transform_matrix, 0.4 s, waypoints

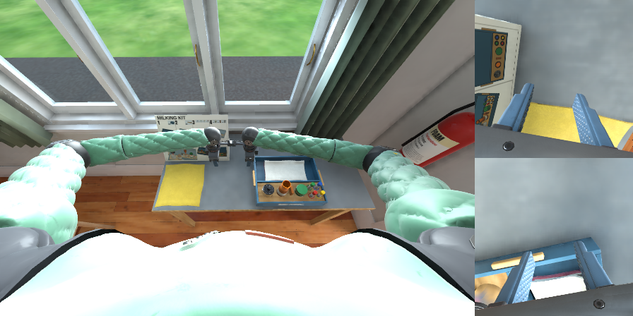R 606 -62 130, 0 0 -100, 100 1 0, 50. L 604 119 132, 0 0 -100, -100 -1 0, 50. Base. Head 0 57. Camera 134 1 900, 53 0 -85, 0 -100 0
right matrix: -0.008 1.000 -0.004 0.606 1.000 0.008 0.000 -0.062 0.000 -0.004 -1.000 0.130; gripper: 0.050
left matrix: 0.007 -1.000 -0.005 0.604 -1.000 -0.007 0.002 0.119 -0.002 0.005 -1.000 0.132; gripper: 0.050
base: 0.000 0.000 0.000
head: -0.001 0.999

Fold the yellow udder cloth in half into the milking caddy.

right matrix: -0.008 1.000 -0.004 0.567 1.000 0.008 0.000 0.091 0.000 -0.004 -1.000 0.120
left matrix: 0.008 -1.000 -0.005 0.565 -1.000 -0.008 0.003 0.272 -0.003 0.005 -1.000 0.121
base: 0.000 -0.001 -0.001
head: 0.000 0.999
